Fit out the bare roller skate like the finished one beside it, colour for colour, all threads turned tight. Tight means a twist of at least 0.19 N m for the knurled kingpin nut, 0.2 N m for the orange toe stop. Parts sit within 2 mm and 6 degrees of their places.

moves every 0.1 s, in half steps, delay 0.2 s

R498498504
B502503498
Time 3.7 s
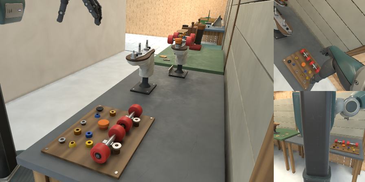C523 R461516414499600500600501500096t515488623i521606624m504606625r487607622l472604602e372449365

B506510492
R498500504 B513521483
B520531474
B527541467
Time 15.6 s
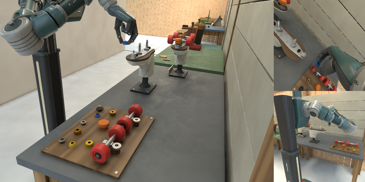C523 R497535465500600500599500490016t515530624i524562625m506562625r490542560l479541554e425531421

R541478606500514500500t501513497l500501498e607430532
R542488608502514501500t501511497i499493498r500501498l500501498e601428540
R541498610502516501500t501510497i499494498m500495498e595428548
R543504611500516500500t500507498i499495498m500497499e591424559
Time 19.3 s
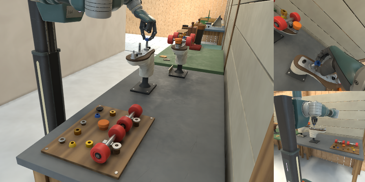C523 R520542517501600499593499464015t516531624i524561625m506562625r490543557l478542552e470503448

R498510504t501508497i498495498m500496498
R498522504t501506498i499496499m500497499
R499530502t500505499i499497499m500499499r500500501l501499501
R499532502t500507498i499496499m500498499l501499502
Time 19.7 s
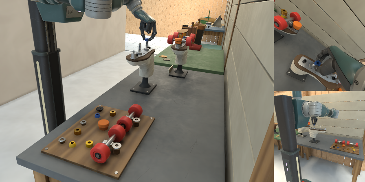C523 R520544517501600499593499464016t516530624i524561625m506561625r490543556l478542551e470504448

R499532502t500509498i499495499m500497499l500500501
R499528502t501509498r500500499e496508498
R499522502t501510498i499494498m500496499l500501499
R499514502t501509498
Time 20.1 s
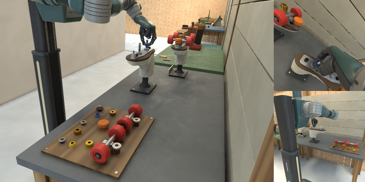C523 R520551517500600499593499464016t515531624i524561626m506562625r490543557l478541552e469507448

Rt501507498i499496498m500497499
Rt501505499i499497499m500498499r500500501l501499500
Rt501504499m500499500r500500502l501499502
Rt500505498r500499502
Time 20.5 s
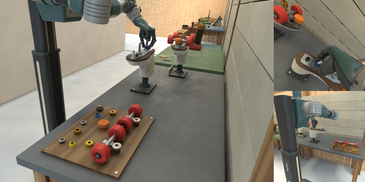C523 R520552517501600499593499464016t515530624i524561625m506562625r490543557l478542551e469507448

Rt500507498m500498499
Rt500504499i500498499m500499499l500500499
Rt500500501i501500500m500500499r500501499
Rt500499500i500501500m500501500
Rt500498500i500502500m500502500
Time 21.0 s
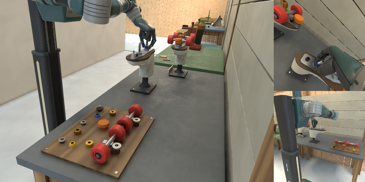C523 R520552517501600499593499464017t515530624i524561625m506562625r490542559l479541553e469507448

Rt500498500i499503500m500503501
Rt500497500i500503500m500503500
Rt500495500i500507500m500506500r500498503l500499502
Rl500499504
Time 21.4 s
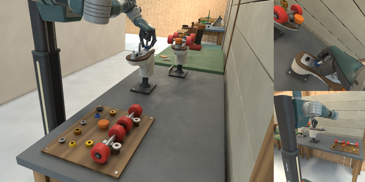C523 R520552517501600499593499464021t515527625i524564625m506564625r490543558l478541552e469507448

Rm500504500r500499503l500499503
Rr500500502
Rr500500502l500500502
hold
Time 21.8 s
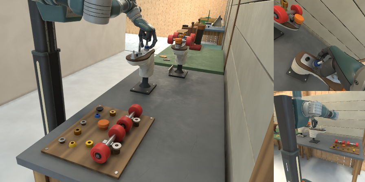C523 R520552517501600499593499464032t515523624i524570625m506570625r490541562l478540556e469507448

Rr500500502
Rr500500502l500500502
R499490502
R498472504r500500502
R496446498l501500501
R493424492498498499500r500499502l501499501
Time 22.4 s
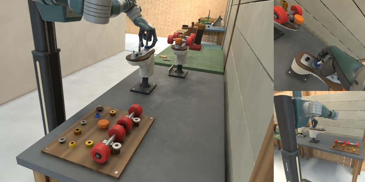C523 R520550517501600499593499464032t515523625i524570625m506570625r490541564l478540558e469506448

R486422467498494499500
R474440434500488500500e456464429
R465464404502484501500
R458480392502482501500
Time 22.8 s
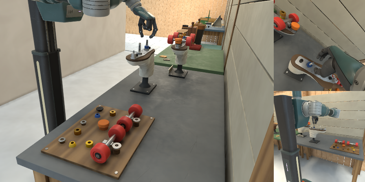C523 R517537511501600498595498467032t515523625i524570625m506570625r490540566l479539560e466499441

R459490390500480500500
R460496393500480500500
R461500393499482502500e376496418
R460506393499482502500e367494430
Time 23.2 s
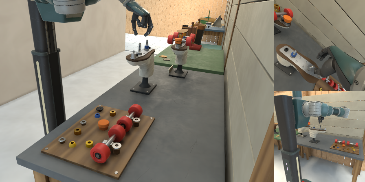C523 R509534488501600499598499480032t515523625i524570625m506570625r490540566l479539560e445499421

R460512393500482500500e363496443
R460522395500482500500e360500453
R462532396500482500500
R464538397500482500500
